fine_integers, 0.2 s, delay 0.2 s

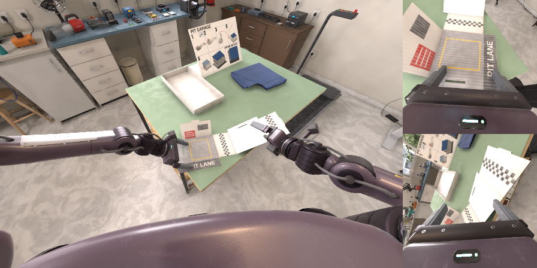R 426 -297 991, 83 15 -54, -30 -69 -66, 110. L 431 13 868, 6 -72 -69, -100 -9 0, 110. Base. Camera 124 -11 1449, 58 -7 -81, -13 -99 0
42555,-29664,99090,-22373,8409,-11280,11000,43110,1273,86805,18361,-16812,7801,11000,0,0,0

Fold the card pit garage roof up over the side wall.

41037,-29380,96329,-19819,9920,-12964,11000,42993,1465,85870,18503,-16926,7677,11000,-4,-1,4
